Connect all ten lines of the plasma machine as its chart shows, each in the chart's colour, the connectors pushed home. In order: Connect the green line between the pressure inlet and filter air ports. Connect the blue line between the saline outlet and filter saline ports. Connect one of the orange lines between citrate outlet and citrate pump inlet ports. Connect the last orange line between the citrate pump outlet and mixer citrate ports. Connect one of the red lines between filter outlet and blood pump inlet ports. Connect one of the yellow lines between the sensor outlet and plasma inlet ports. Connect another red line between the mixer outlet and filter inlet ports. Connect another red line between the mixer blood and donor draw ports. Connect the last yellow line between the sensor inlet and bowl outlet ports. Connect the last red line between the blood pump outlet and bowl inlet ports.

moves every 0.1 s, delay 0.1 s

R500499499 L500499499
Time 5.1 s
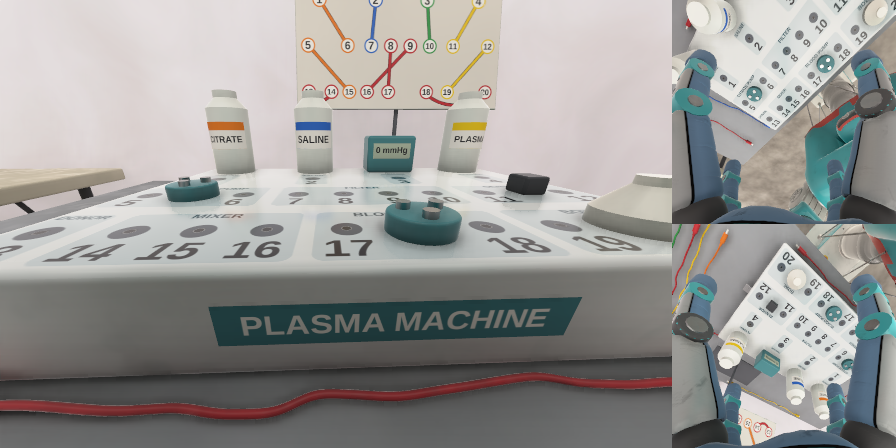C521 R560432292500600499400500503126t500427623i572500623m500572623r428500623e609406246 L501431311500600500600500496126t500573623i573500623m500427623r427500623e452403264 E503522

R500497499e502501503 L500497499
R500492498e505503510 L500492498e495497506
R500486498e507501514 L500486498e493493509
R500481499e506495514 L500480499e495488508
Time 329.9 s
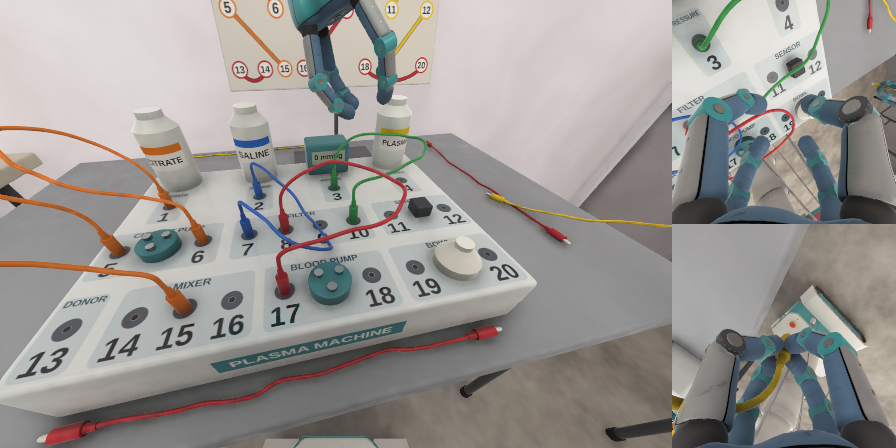C540 R617561276465591522490520402006t500490619i510500620m500509619r491500619e647448230 L509513323543590493574469560042t500528623i528500623m500472623r472500623e422452297 E500541

R495460522501492497500
R494460525500491497500
R493461528500491497500
R493461528501492497500
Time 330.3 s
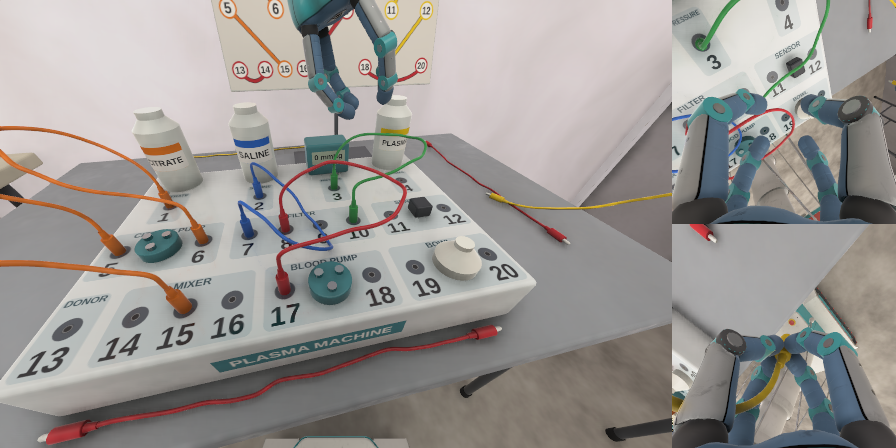C540 R615545285467592519502521402006t500490619i510500620m500509619r491500619e647447223 L509513323543590493574469559042t500528623i528500623m500472623r472500623e422452297 E500541

R491462528501492497500
R489463529500491497500e499495518
R487465531500491498500
R486465533500491498500
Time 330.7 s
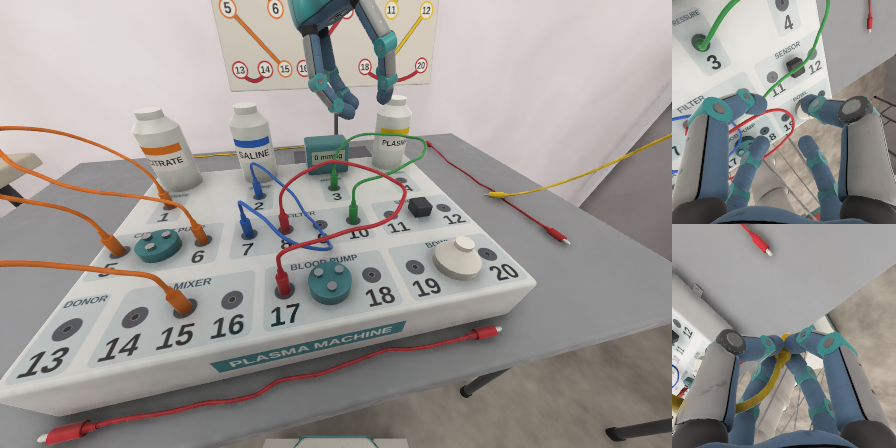C540 R611530298469594516515521403006t500490619i510500620m500509619r491500619e646445228 L509513323543590493574469560042t500528623i528500623m500472623r472500623e422452297 E500541

R484464535501491497500
R484467533501491497500
R485468533501491497500
R486468533501492497500
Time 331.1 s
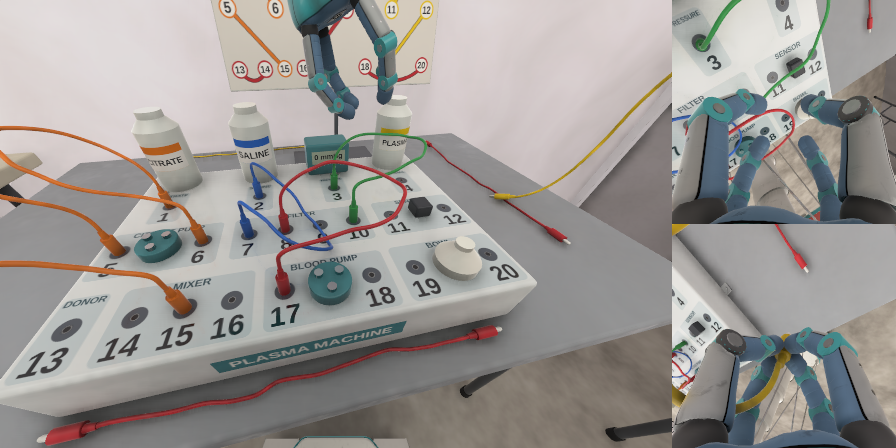C540 R604515312471595511529520406006t500490619i510500620m500509619r491500619e643442240 L509513323543590493574469560042t500528623i528500623m500472623r472500623e422452297 E500541

R486470530501493498500
R488474526501493498500
R491480519501495498500
R494486512500497499500
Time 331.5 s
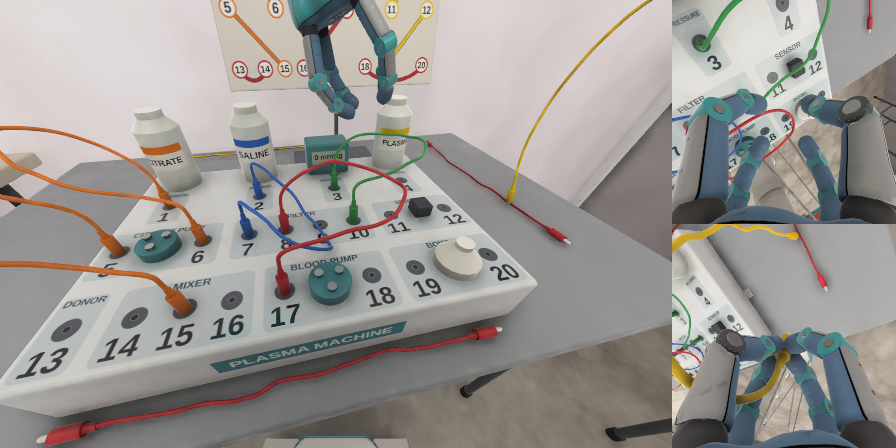C540 R598503326473596509541520411006t500490619i510500620m500509619r491500619e637438253 L509513323543590493574469560042t500528623i528500623m500472623r472500623e422452297 E500541

R497492506500498500500
R499497501
hold
hold
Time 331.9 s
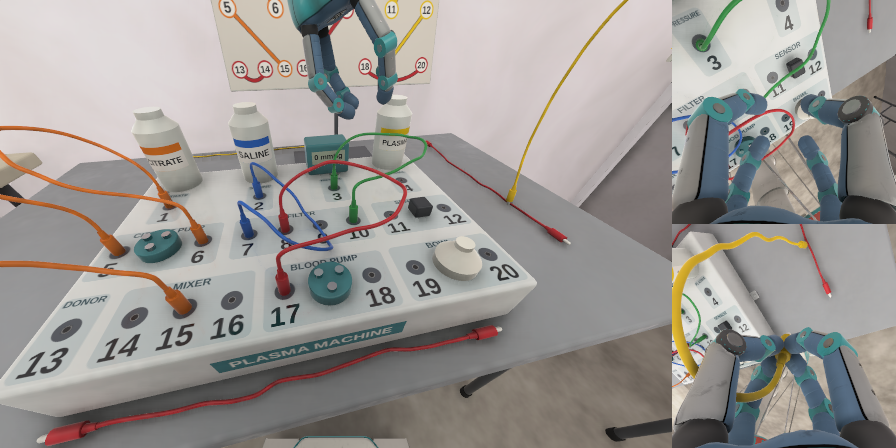C540 R596499329473596508544520412006t500490619i510500620m500509619r491500619e635437257 L509513323543590493574469560042t500528623i528500623m500472623r472500623e422452297 E500541

hold
R500491499
R500481499
R500467499500501500500
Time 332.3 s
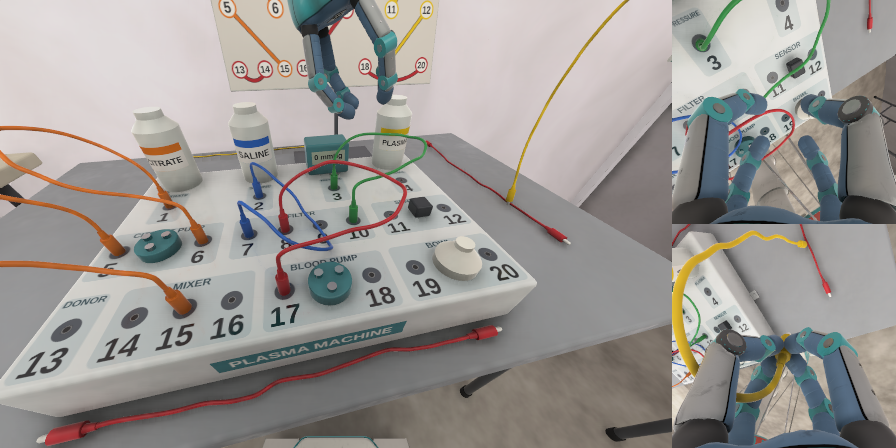C540 R596498329473596508544520412006t500490619i510500620m500509619r491500619e635437256 L509513323543590493574469560042t500528623i528500623m500472623r472500623e422452297 E500541

R500455499500502500500
R500450498500504500500
R499450498500505500500e494484497
R497453497500506500500
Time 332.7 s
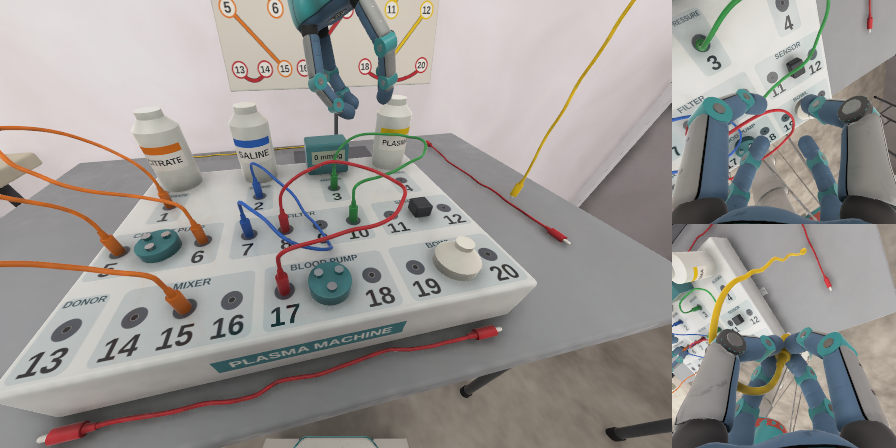C540 R596481329474596509541520411006t500490619i510500620m500509619r491500619e634433255 L509513323543590493574469560042t500528623i528500623m500472623r472500623e422452297 E500541

R494455496500508500500
R491457494500510500500
R488458492500511500500
R484462490500513500500
